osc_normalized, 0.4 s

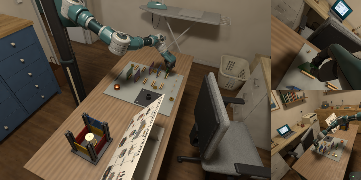R 663 -245 85, 0 0 -100, 85 -53 0, 0, tips 15 38 124, 24 52 125, 8 52 125, -9 35 65, -21 40 54. Base. Camera 289 -1145 769, 10 71 -70, 99 -13 2

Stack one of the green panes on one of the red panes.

[-0.135, -0.101, 0.383, 0.000, 0.000, 0.000, 1.00, 0.000, 0.000, 0.000, 0.000, 0.000, 0.000, 0.000, 0.000, 0.000, 0.000, 0.000, 0.000, 0.000, 0.000, 0.000, 0.000, 0.000, 0.000]
